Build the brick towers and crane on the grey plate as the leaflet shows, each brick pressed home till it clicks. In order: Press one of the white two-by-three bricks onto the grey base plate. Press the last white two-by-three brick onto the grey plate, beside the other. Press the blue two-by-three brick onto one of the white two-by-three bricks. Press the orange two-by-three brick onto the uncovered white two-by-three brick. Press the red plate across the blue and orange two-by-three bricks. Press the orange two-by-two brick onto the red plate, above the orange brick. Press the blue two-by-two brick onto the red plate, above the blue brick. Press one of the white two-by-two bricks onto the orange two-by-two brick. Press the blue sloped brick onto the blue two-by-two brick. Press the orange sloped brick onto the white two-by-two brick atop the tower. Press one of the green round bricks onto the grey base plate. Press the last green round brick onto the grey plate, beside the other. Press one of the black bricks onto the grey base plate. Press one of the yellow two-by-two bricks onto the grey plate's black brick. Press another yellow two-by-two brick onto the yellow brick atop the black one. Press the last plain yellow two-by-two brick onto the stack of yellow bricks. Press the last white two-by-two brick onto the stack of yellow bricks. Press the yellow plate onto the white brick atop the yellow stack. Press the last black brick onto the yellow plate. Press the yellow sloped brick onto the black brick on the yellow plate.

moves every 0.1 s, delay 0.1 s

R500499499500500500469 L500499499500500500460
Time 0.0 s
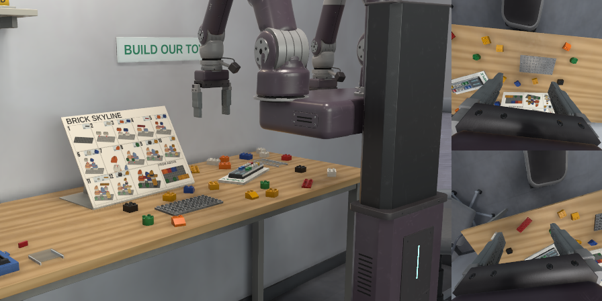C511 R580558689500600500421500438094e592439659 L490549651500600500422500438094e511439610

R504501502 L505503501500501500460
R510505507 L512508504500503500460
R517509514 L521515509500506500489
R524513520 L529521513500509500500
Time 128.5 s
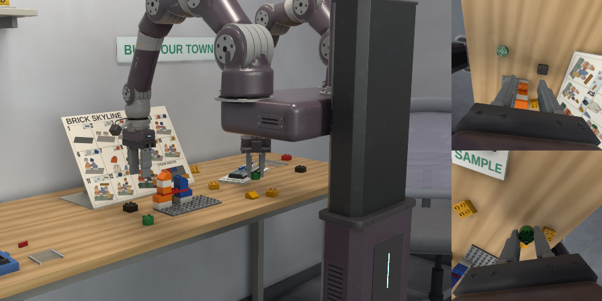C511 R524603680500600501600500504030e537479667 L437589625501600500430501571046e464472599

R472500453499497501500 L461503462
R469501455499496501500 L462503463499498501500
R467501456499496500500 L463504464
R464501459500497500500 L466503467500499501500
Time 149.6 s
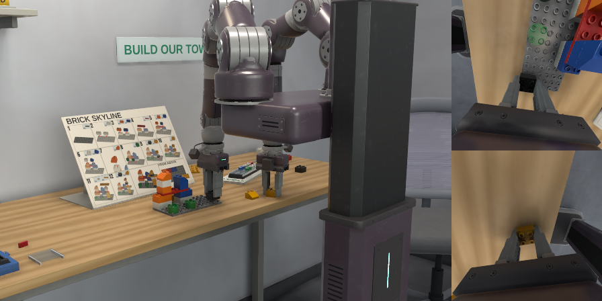C511 R539616674500600500586500450031e540489670 L489611652500600499433500574030e496491620

L498501498500499500500
L500501499
L501502500
L501502500
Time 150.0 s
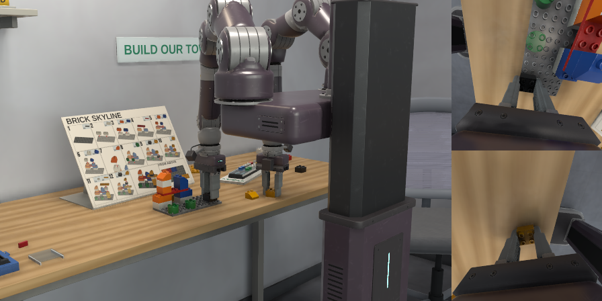C511 R539616674500600500586500450031e540489670 L488612651500600499432501573030e495492620

L501503500
L501504499501500500500
L500505498
L500507498
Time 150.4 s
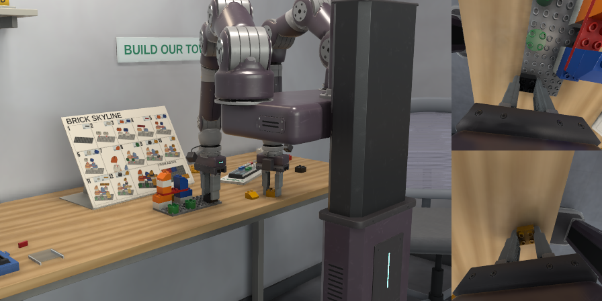C511 R539616674500600500586500450031e540489670 L488613651500600500432500573030e495493620

L500509498
L500511498
L500512498
L500508498
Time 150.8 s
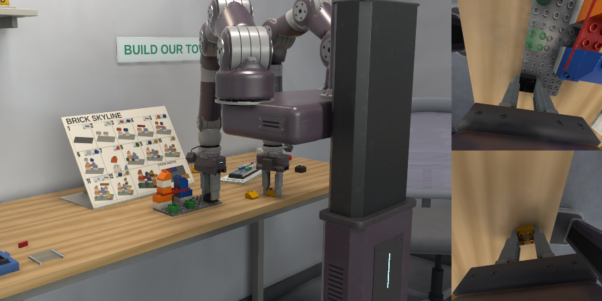C511 R539616674500600500586500450031e540489670 L488613651501600500432500573030e495493620

L500505498
L500504498
hold
hold
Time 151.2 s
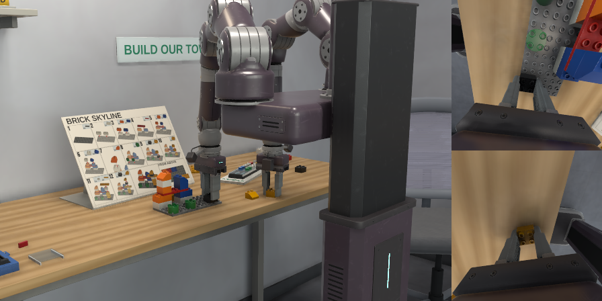C511 R539616674500600500586500450031e540489670 L488613651501600500432500573030e495493620

L500502499
L501500499
hold
L501500498
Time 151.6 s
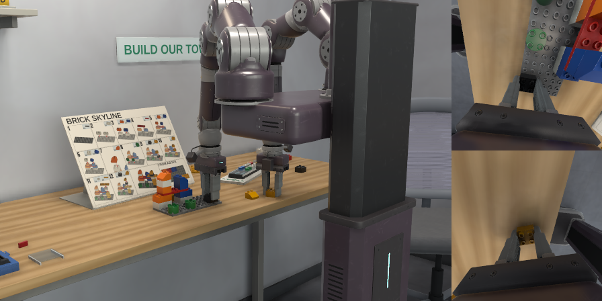C511 R539616674500600500586500450031e540489670 L488613651500600500432500573030e495493620

L500500498
L498499498
L499499500
L501500501
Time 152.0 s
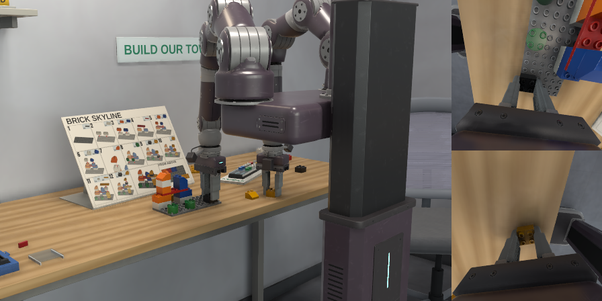C511 R539616674500600500586500450031e540489670 L488613651500600500432500573030e495493620

L502500499
hold
L500502498
L500504498
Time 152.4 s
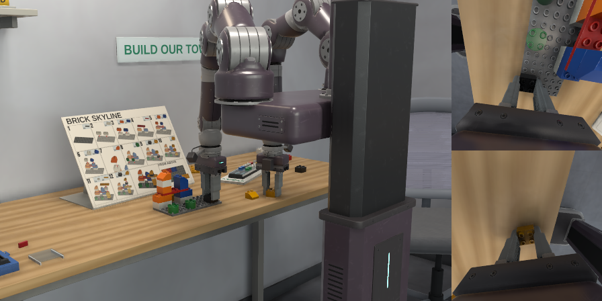C511 R539616674500600500586500450031e540489670 L488613651500600500432500573030e495493620

L500506498
L500508498
L500508498
L500509498
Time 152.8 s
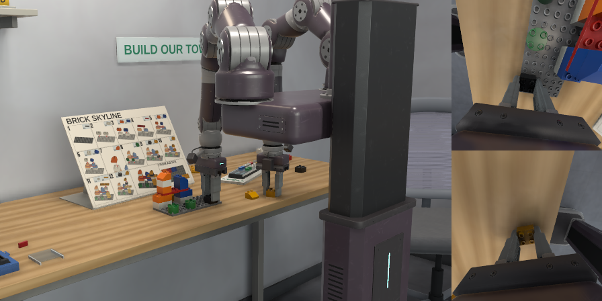C511 R539616674500600500586500450031e540489670 L488614651500600500432500573030e495494621

L500505498
L500502498
L500501498
hold
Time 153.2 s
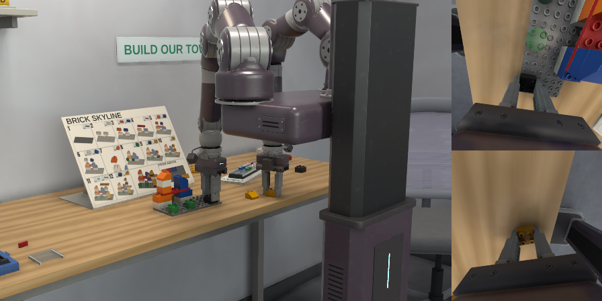C511 R539616674500600500586500450031e540489670 L488614651500600500432500573030e495494621

hold
L500499499500500500500
hold
L500499499
hold
L500499499500500500516
hold
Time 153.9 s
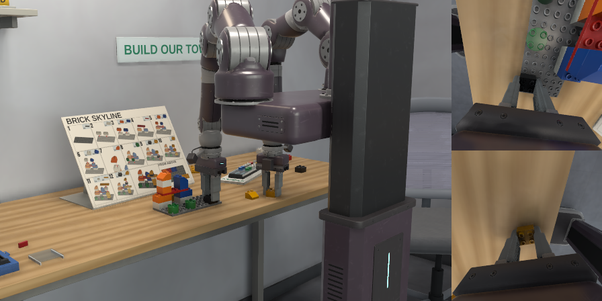C511 R539616674500600500586500450031e540489670 L488614651500600500432500573030e495494621

hold
hold
L500496499
L500488498
L499480502
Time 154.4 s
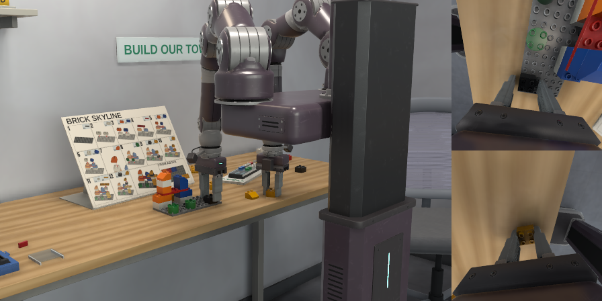C511 R539616674500600500586500450031e540489670 L488613651500600500432500573046e495493620

L496474511500498500500
R500496499 L492474522500496500500
R499488499 L487482536500494500500
R496480497500501500500 L481491543500492500500
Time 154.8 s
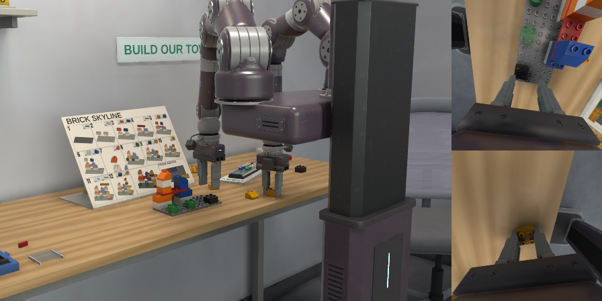C511 R539616674500600500586500450031e540489670 L486603657500600500430500571046e495487620

R488473493500503500500e491475492 L473496541500491500500
R477473488500505500500 L464497531500491500500
R464480482500506500500 L455497514501491500500
R456488479500506500500 L449498498501491500500
